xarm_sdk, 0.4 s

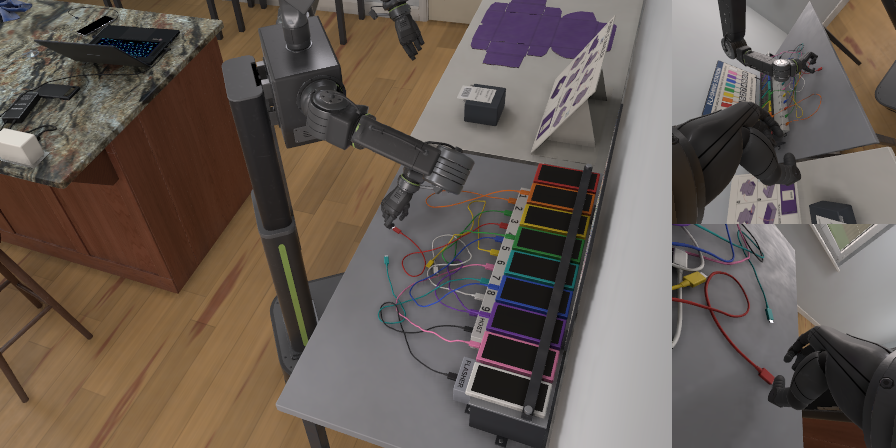R 221 -200 34, -6 12 -99, -87 -49 0, 12, tips 14 22 90, 14 57 91, 6 37 62, -8 34 55, -18 33 50. L 401 181 316, 34 -6 -94, 18 98 0, 15, tips 14 -20 91, 14 -59 92, 6 -37 62, -8 -34 56, -17 -33 50. Base. Camera -87 -1458 1370, 8 70 -71, 97 -22 -11
right.set_servo_cartesian([221.3, -199.6, 34.4, -179.8, 7.9, -60.4])
right.set_gripper_position(129)
right.move_thumb(14.0, 21.9, 90.5)
right.move_index(14.3, 56.8, 91.4)
right.move_middle(5.7, 36.7, 61.8)
right.move_ring(-8.3, 33.6, 55.4)
right.move_little(-18.3, 33.3, 50.3)
left.set_servo_cartesian([400.8, 180.6, 315.6, -180.0, 20.4, 169.9])
left.set_gripper_position(161)
left.move_thumb(14.1, -19.8, 90.7)
left.move_index(14.0, -58.8, 91.5)
left.move_middle(5.6, -36.5, 61.9)
left.move_ring(-8.0, -33.6, 55.5)
left.move_little(-17.4, -32.9, 50.1)
base.move(0.0, 0.0, 0.0)

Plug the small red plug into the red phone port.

right.set_servo_cartesian([221.5, -199.6, -2.9, -179.8, 7.9, -60.4])
right.set_gripper_position(127)
right.move_thumb(13.8, 21.4, 90.4)
right.move_index(14.1, 57.1, 91.6)
right.move_middle(5.7, 36.7, 61.9)
right.move_ring(-8.4, 33.7, 55.5)
right.move_little(-17.8, 33.1, 50.0)
left.set_servo_cartesian([400.9, 180.5, 315.5, -180.0, 20.3, 169.9])
left.set_gripper_position(159)
left.move_thumb(14.0, -20.0, 90.7)
left.move_index(13.7, -59.2, 91.4)
left.move_middle(5.6, -36.5, 62.0)
left.move_ring(-8.1, -33.7, 54.9)
left.move_little(-17.7, -32.9, 49.6)
base.move(0.1, -0.1, 0.0)
